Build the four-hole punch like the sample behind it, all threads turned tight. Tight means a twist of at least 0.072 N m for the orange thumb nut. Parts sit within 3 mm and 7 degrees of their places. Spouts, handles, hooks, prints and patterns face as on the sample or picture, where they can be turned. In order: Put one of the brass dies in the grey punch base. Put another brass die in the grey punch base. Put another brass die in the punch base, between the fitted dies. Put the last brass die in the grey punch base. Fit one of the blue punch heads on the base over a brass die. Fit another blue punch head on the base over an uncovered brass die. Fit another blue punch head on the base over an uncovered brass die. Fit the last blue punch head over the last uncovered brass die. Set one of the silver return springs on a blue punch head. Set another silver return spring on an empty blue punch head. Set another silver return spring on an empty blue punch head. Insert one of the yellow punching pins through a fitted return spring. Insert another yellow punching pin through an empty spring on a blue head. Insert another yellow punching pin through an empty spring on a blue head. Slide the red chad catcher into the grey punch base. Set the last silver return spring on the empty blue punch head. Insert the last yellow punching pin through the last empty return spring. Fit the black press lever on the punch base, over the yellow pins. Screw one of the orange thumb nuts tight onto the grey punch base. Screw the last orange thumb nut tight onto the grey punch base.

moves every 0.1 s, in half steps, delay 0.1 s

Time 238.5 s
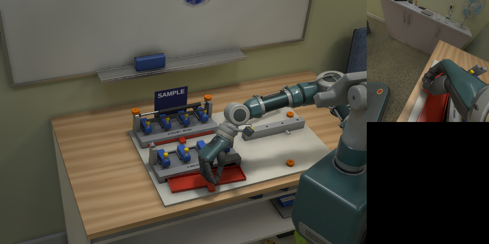C537 R535779551513594469409499458000t515540624i524551625m506551626r490540566l479539560e628720597

R500436497t501513495i498494497m499493496r500500497l501500497
R500424497t502515494i498493497m499492496l501500497
R500438497t500505499i499498499m500497499r500500497l501501497e506470500
R500460497t500502500i500499500m500499500r500500497l501500497
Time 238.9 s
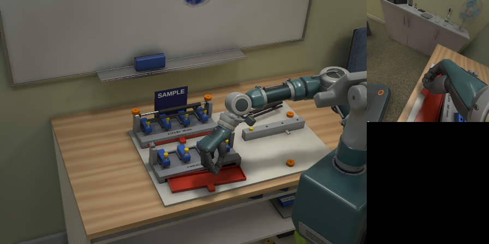C537 R535767551513594469409499458000t515543623i524550625m506549625r490540563l479539557e629715597

R499480499l500500498
R499492499r500501498l500501498
Ri499498499m500498499l500501499
R500498497l500501500
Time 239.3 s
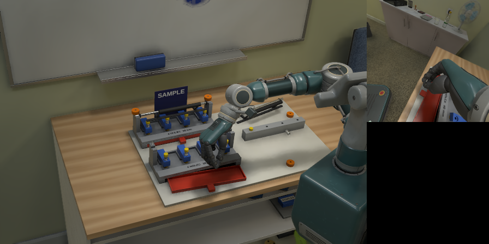C537 R535762551513594469409499458000t515542624i524551625m506550625r490540560l479540555e629712597

hold
hold
hold
R500512497507502504500m500499499r500500501
R501526499520504508500t500496500i500505501m500505500r500500502l500500502
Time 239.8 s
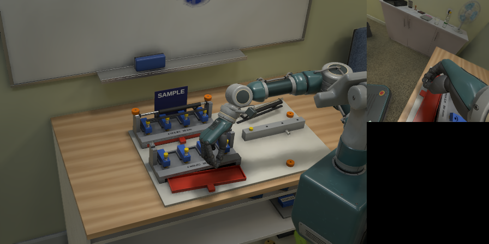C537 R535762551513594469409499458000t515542624i523551625m506550625r490541560l479540554e629712597

R500548500534510513500t500487500i502512500m501515500l501498503
R497566500547512517500t500482500i501517500m500519500r500500502l500498503
R499570499549512518500i500515500r500500502l500499503e487464496
R500564497546510515500i499509500r500500502l500500502
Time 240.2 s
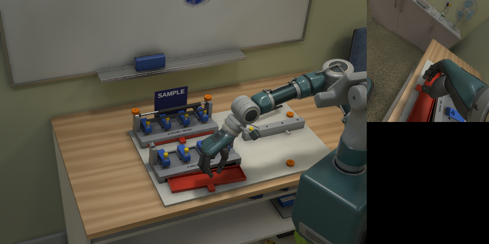C537 R534774553502600495406500465021t515529624i525564625m506566625r490541563l479539557e629709597

R499552499536508511500m500502500r500500502
R497540497523506508500r500500502
R499526499512504505500l500500501
R499512499r500499501
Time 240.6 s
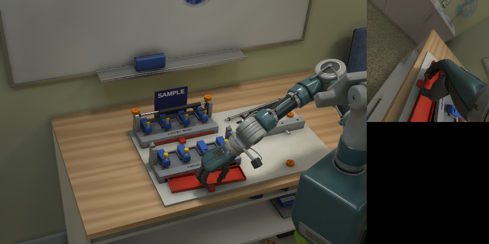C537 R534784554495598517405500470031t515524624i524570625m506570625r490541565l479539559e625709596

R499504499
hold
R500500497
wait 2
R501500499
R501506499501502501500
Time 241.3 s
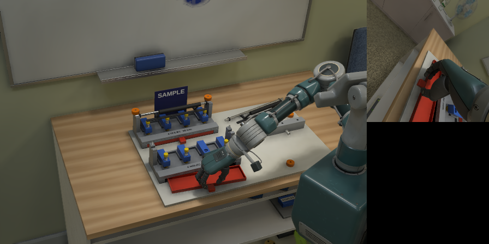C537 R534785554494598518405500470031t515524624i524570625m506570625r490540566l478539560e624711596

R500514497
R498520496e494506500
R501520496e491506497
R500518497e497510500
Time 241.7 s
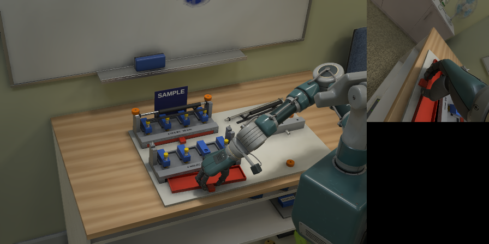C537 R534788554494598518404500471031t515524624i524570625m506570625r490540566l478539560e624712596

R504520498501502499500e501516501
R504520498m501503502
Rm501504503
R504516501498500496500m501503503
